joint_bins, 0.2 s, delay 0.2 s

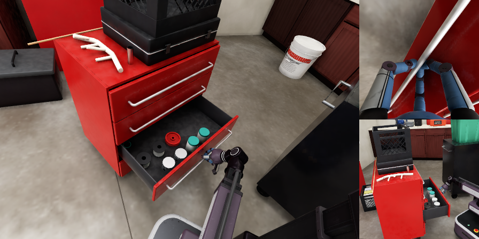R joints 91 14 43 36 -78 -75, 185 -549 406, 58 -21 -79, 74 -27 61, 2, tips 0 -12 143, 5 5 141, -5 5 141. Torso joints 121. Camera 212 128 1371, 17 -66 -73, -90 -40 15

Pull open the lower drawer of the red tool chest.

128 128 128 128 128 128 0 128 115 135 142 136 139 114 136 139 128
